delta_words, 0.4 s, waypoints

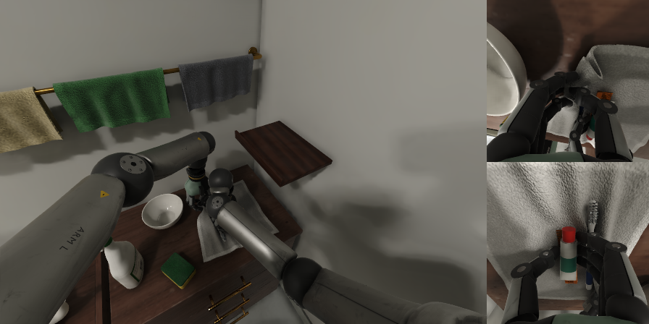R -66 683 420, 1 100 3, -87 2 -50, 22, tips 0 -20 144, 23 19 146, 0 19 146, -23 20 146. L -180 668 481, -9 99 -11, 87 13 48, 2, tips 0 10 144, 23 6 143, 0 -10 148, -23 2 144. Base. Head -8 42. Camera 706, 0 67 74, 100 0 0

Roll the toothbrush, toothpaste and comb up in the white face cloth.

R right 2 down 1 away 1 ccw 3 close 3t500501500i500499500m500500500r500499500 L close 2t500488494i500501499m500511495r500501499 B500500500
